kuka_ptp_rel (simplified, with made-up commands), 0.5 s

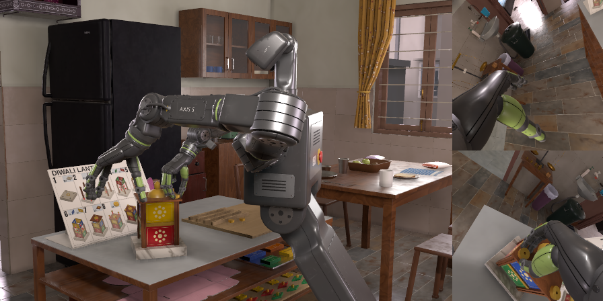R joints 110 60 -119 121 91 -39 4, 420 -162 209, -1 1 -100, 57 82 0, 16, tips 13 30 124, 24 62 125, 6 61 125, -10 41 58, -21 41 53. L joints 57 119 -46 135 96 -55 26, 313 399 326, 1 0 -100, -100 0 -1, 96, tips 15 12 123, 21 -106 124, 4 -106 125, -13 -107 122, -28 -104 102. Torso joints 448. Base. Camera -273 1419 574, 31 -94 -12, -95 -31 1

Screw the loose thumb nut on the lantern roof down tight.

R: PTP_REL {A1 -10.20, A2 -4.06, A3 12.51, A4 11.07, A5 -35.15, A6 -28.46, A7 66.79}
R: GRIP(1.5)
R: SET_thumb({thumb_x 1.0, thumb_y -0.9, thumb_z 0.1})
R: SET_ring({ring_x -0.9, ring_y 1.5, ring_z -1.9})
R: SET_little({little_x -0.3, little_y 0.8, little_z -1.7})
L: PTP_REL {A1 0.02, A2 -0.03, A3 0.14, A4 -0.09, A5 0.15, A6 -0.14, A7 -0.08}
SET_torso({t1 -0.8})
